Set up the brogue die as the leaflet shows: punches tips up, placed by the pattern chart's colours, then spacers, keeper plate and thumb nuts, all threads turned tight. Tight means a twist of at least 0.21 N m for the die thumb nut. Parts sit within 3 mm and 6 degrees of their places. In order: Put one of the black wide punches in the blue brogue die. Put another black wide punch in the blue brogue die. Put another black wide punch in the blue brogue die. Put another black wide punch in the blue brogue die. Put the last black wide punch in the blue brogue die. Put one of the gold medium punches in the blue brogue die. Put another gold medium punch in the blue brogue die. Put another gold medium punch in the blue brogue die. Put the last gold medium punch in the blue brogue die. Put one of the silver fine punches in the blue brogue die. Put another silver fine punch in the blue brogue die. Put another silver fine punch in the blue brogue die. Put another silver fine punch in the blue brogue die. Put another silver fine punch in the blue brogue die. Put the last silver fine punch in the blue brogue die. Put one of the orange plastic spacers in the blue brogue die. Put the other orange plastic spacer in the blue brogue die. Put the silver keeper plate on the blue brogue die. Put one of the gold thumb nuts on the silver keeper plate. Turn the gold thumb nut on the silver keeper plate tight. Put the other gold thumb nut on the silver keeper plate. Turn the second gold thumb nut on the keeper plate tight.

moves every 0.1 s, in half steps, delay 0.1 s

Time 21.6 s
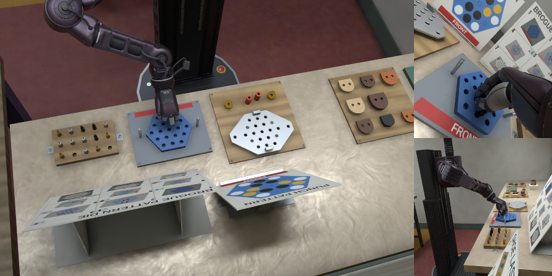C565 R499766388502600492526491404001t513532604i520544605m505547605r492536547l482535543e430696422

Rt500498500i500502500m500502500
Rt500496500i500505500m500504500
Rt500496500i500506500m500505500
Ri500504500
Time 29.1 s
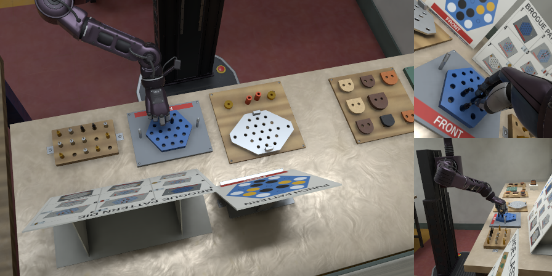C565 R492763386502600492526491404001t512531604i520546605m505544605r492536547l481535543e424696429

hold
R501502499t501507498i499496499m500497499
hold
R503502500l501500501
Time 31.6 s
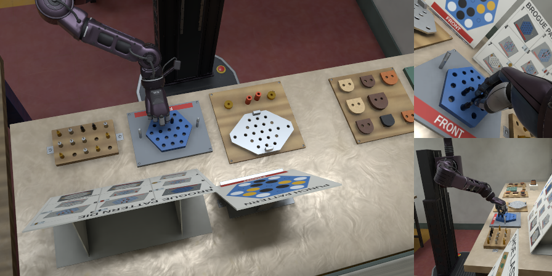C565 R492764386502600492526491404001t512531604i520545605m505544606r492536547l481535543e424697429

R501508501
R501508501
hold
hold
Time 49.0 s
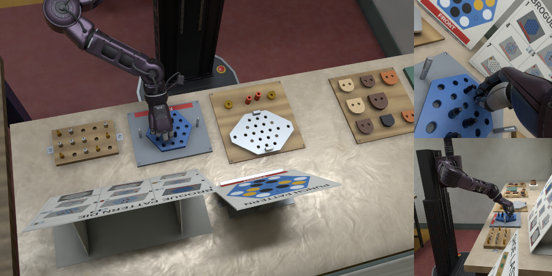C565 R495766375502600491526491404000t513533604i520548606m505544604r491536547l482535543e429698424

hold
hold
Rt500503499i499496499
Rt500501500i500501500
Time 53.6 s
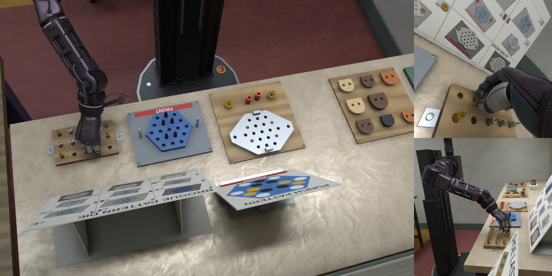C565 R446768364499600491489491401005t513530605i520548605m505546606r491534555l482533550e416695441

Rt500505498i499498499m500498498l501500499
Rt501510496i499496498m500496497r500500498l501500498
Rt501512496i499495498m500495497
Rr500500498l501500498
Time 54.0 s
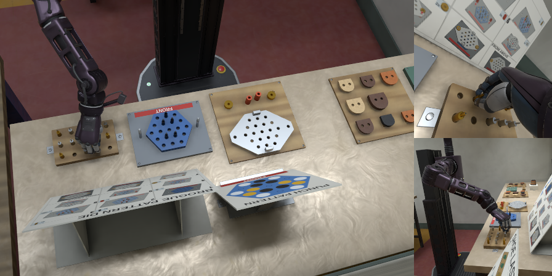C565 R446768364499600491489491401002t513531604i520547605m505545605r491534554l482533549e416695441

R501490501i499494498m500495498r500500498l501500498
R501478501r500500498
R501458501r500500498l500500498
R503438500500498500500
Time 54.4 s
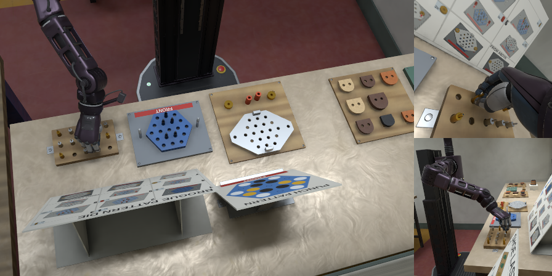C565 R446766364499600491489491401002t513532604i520547605m506545605r491534552l483533547e415694441

R517426505500494500500r500500498l500500498
R546426516500490500500
R574444527501488501500
R597470532501484501500r500501498l500501499
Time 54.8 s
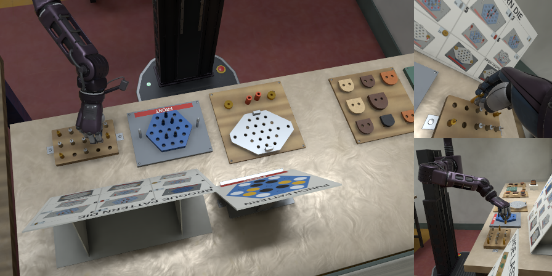C565 R451752366499600491493491401002t513532604i520547605m506545605r492534550l482533545e413691445

R607492536500482500500
R611500537500480500500
R611500537501480499500
R612500539501480499500r500501499l500501499e532506450
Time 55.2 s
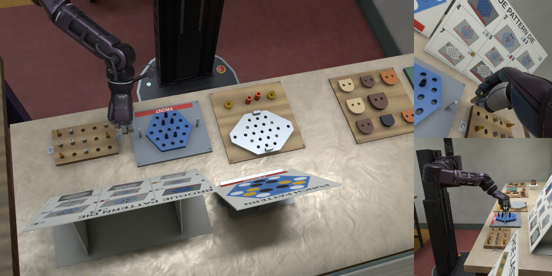C565 R472750373500600491506491401002t513532604i520547605m506545605r492535548l482534544e416692440

R608500538500480500500
R604500536500482500500
R595508534500482500500
R581520528501484499500
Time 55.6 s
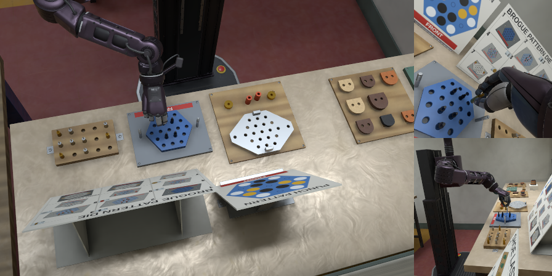C565 R493750380501600491518491402002t513532604i520547605m506545605r492536548l482535543e423694429

R557534522501488499500
R531546514500492500500
R513546507
R504538501500498500500
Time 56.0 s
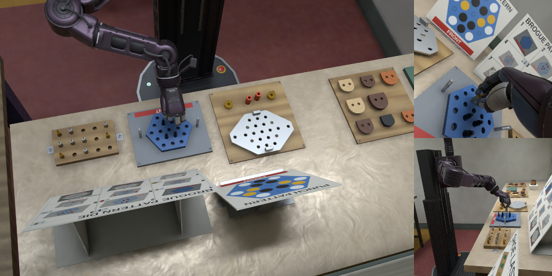C565 R503757383502600491526491404002t513532604i520547605m506545605r492536548l482535543e430699422

R501522501e501502499
R501510501
hold
hold
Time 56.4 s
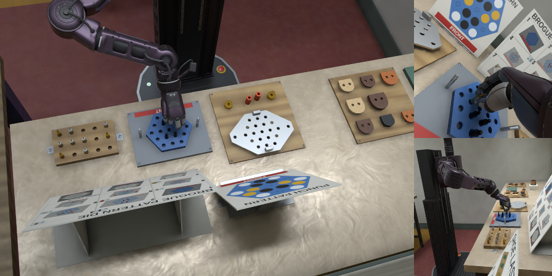C565 R503761383502600492526491404002t513532604i520547605m506545605r492536548l482535543e432700422

hold
R501502501
R501506501
R503510500
R503512500
R501512501
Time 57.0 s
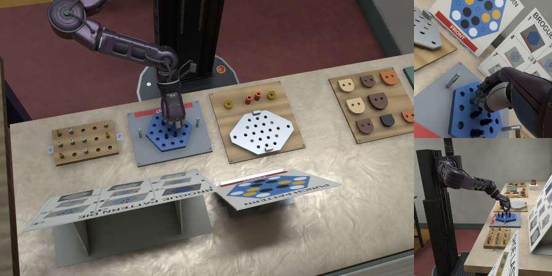C565 R503763383502600492526491404002t513532604i520547605m506545605r492536548l482535543e432701422

R501510501
R501510501
R501510501
R501510501
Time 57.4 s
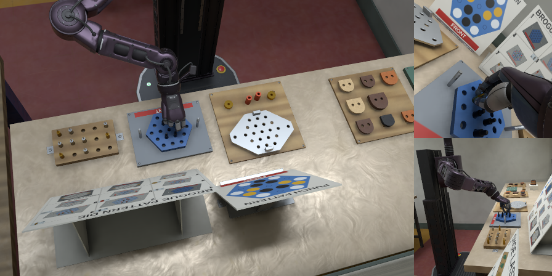C565 R503765383502600492526491404002t513532604i520547605m506545605r492536548l482535543e432702422

hold
hold
hold
Rt501505499i499497499m499497499
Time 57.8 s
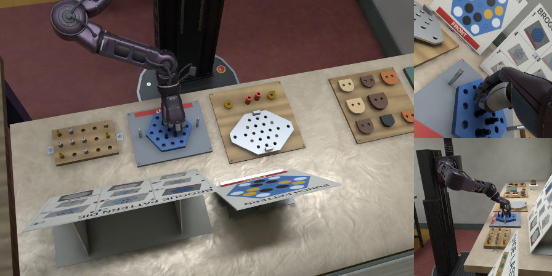C565 R503766383502600492526491404002t513532604i520547605m506545605r492536548l482535543e432703422

Rt499500500i500499500m500499500
Rt500498500i500502500m500502500
R501500501t500496500i500504500m501505500
Ri500504500
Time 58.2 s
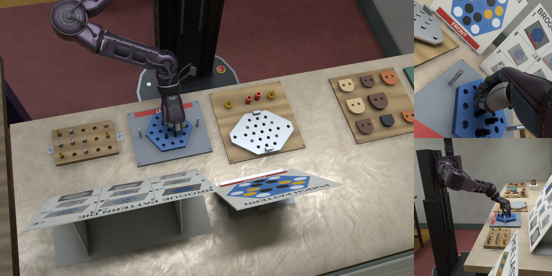C565 R503766383502600492526491404004t513530605i520548605m506545606r492536548l482535543e432703422

Ri500503500
Rm500502500
hold
R501492501
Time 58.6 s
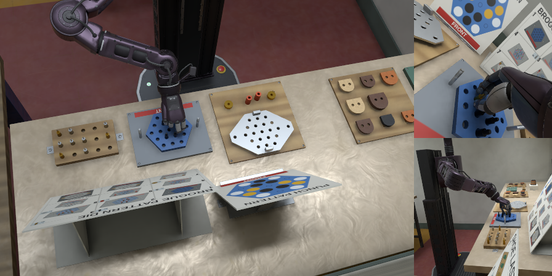C565 R503766383502600492526491404011t513527604i520552605m506550605r492536548l482535543e432703422

R501478501
R497460500
R487444496500502500500m500502500r500499503l500499503
R463442489500504500500t500497500i500503500m499505500
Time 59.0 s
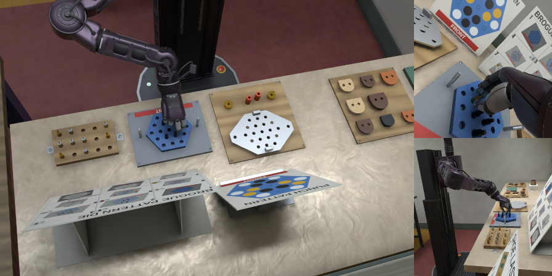C565 R503763383502600492526491404011t513527604i520552605m506550605r492536548l482535543e432701422

R432458479500506500500l501498503
R406478471500508500500r500498503l501499504
R396492467500512500500m500501500r500498503
R393498467500514500500
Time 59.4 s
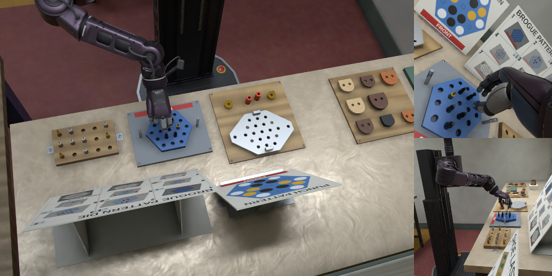C565 R491754379502600492523491403018t513525604i520555605m505555605r492534551l482533547e423696430

R393500467499514501500r500500502
R393498467499514501500l500500501
R392498465500516500500
R393500467500516500500r500501501
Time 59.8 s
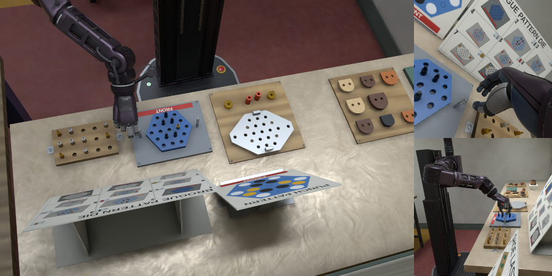C565 R469754372501600491513491401018t513524604i520555605m505555605r492533554l482533549e415693441

R393500467499516501500
R393500467499516501500
R392498465500516500500r500500501
R396500467500516500500
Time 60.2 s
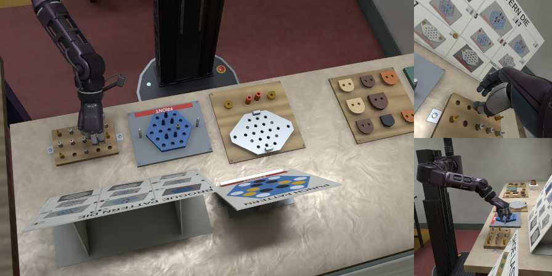C565 R447754365500600491502491400018t513524604i520555605m505555605r492534555l482533550e412691447

R398502468499514501500
R413514472499512501500
R435532479499510501500
R460546487499508501500
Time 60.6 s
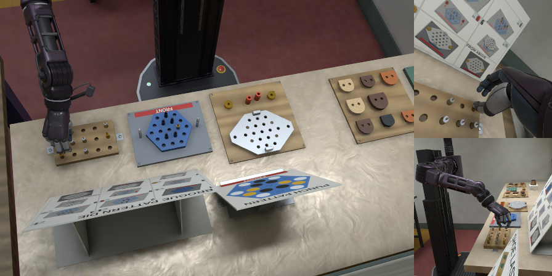C565 R427755359500600491493491401018t513524604i520555605m505555605r492534556l482533550e412691447

R483552495500506500500
R494548500
R501538501
R501524501
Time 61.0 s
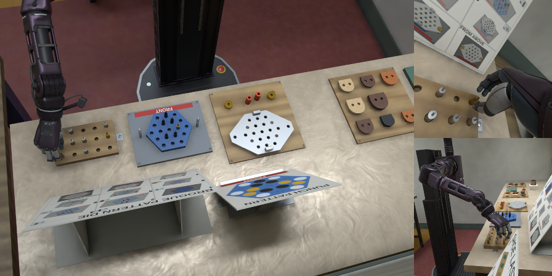C565 R421765357500600492489492401018t513524604i520555605m505555605r492534556l482533550e414694444

hold
hold
hold
Rt500505500i500495500m500495500
hold
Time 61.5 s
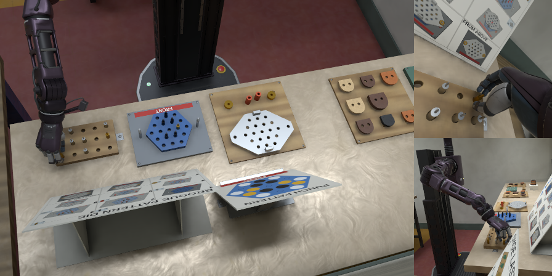C565 R421768357499600491489491401018t513524604i520555605m505555605r492534556l482533550e415695443

Ri499495500m500495500
Rt500504500i499495500m500495500
Rt500504500i500495500m500495500
Rt500504500i500495500m500495500
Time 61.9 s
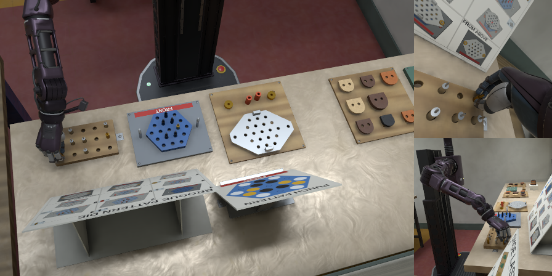C565 R421768357499600491489491401008t513529604i520549605m505549605r492534556l482533550e415695443

Rt499500500m500494500
Rt500505499i499498499m500498499
Rt501510496i499496498m500497497r500500498l500500499
Rt501513495l501500498
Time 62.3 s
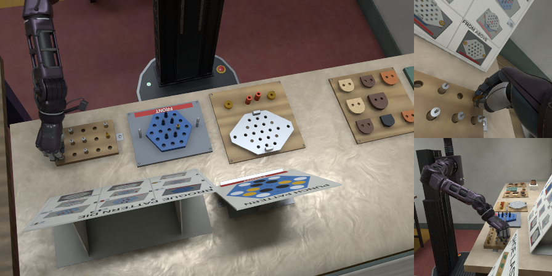C565 R421768357499600491489491401004t513529605i520546606m506545606r492534556l482533550e415695443

R503498500t501510497r500500497
R503484500t500508497m499496498l501500498
R503468500m499495498r500500498l500500498
R503446503r500500498l500500498
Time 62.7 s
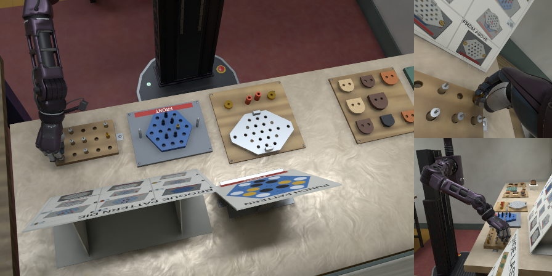C565 R421767357499600492489491401002t513532604i520547606m506547605r492534553l483533548e415695443

R507430504499498501500i499495498r500500498l500500498
R531426514500494500500t501508497r500500498l500500498
R561434520500490500500r500500498
R588458529500488500500t501509497i498495498r500500498l500501498
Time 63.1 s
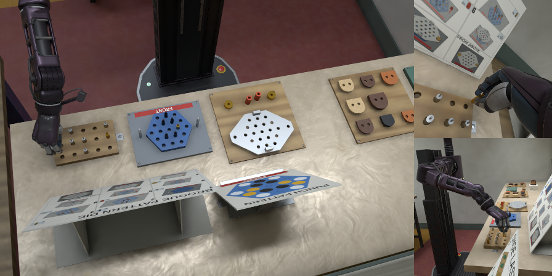C565 R423755358499600491490491401002t513532604i520546605m505546605r492533551l482533545e412691447

R604482533501486501500t501511497m500495498
R611496537500484500500r499501499
R612500536500484500500i499494498l500501499
R611502537501482499500r500501499
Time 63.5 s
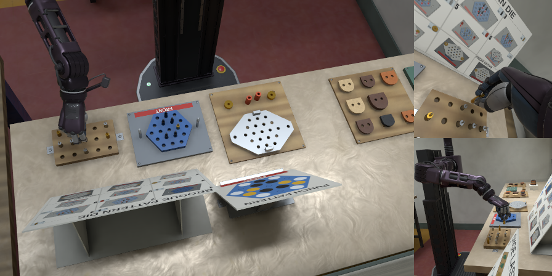C565 R442749364499600491500491400002t513532604i520546605m505546605r492534549l482534544e412690449

R614500537501482499500
R611500537501482499500
R611500537500482500500r500501499l500501500
R610500536500482500500
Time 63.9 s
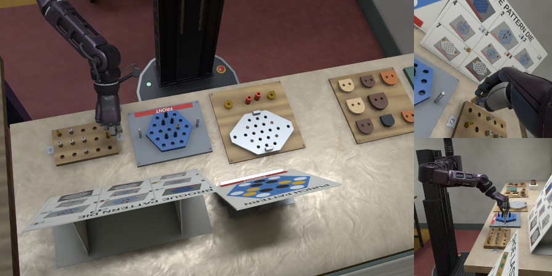C565 R464750371501600491511491401001t513532604i521546605m505546605r492534548l482534543e414692444

R604502533500484500500e530514451
R588514529500486500500e530512454
R571528524500488500500
R546542516501492499500
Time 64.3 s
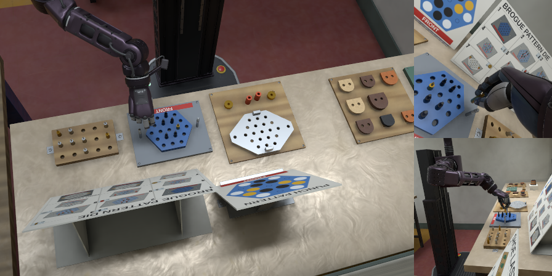C565 R484751378502600491522491403001t513532604i521546605m505546605r492535547l482535543e419695435

R524546509501494499500
R507542504
R501532501
R501516501
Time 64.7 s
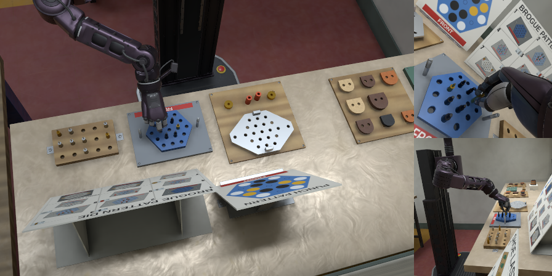C565 R490759380502600492526491404001t513532604i521546605m505546605r492535547l482535543e422699431

hold
R501500501
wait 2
R501500501
R503504500
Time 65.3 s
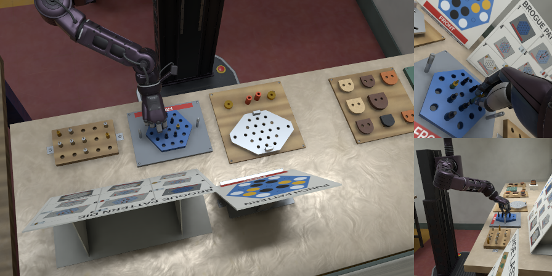C565 R490762380503600492526491404001t513532604i521546605m505546605r492535547l482535543e423700431

R503510500
R503512500t502510496r499501500
R501512501
R501510501
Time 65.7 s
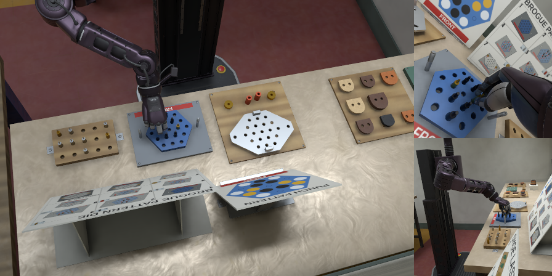C565 R490764380503600492526491404001t513532604i521546605m505546605r492536547l482535543e423700431

R501510501
R501512501
R501510501
hold
